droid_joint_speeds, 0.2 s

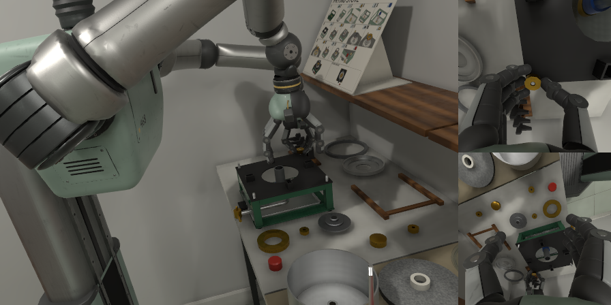R joints 120 -13 -111 94 -59 27 22, 408 146 1094, 0 0 -100, -100 5 0, 99, tips 0 -59 145, 23 58 147, 0 58 147, -23 58 147. L joints 58 74 -70 84 -78 -8 101, 461 539 923, 1 0 -100, -100 -5 -1, 22, tips 0 18 144, 23 -14 144, 0 -22 147, -23 -14 145. Torso joints 840. Base. Camera 338 -659 1448, -9 92 -38, 99 3 -17

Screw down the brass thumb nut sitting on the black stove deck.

[0.00, 0.00, 0.00, 0.00, 0.00, 0.00, 0.00, 0.21, 0.000, 0.000, 0.000, 0.000, 0.000, 0.000, 0.000, 0.000, 0.000, 0.000, 0.000, 0.000, 0.09, 0.00, -0.13, 0.00, 0.03, 0.01, -2.15, 0.94, 0.000, -0.006, -0.001, 0.000, 0.008, 0.001, 0.000, 0.005, 0.000, 0.000, 0.007, 0.001, 0.002, 0.000, 0.000, 0.00]
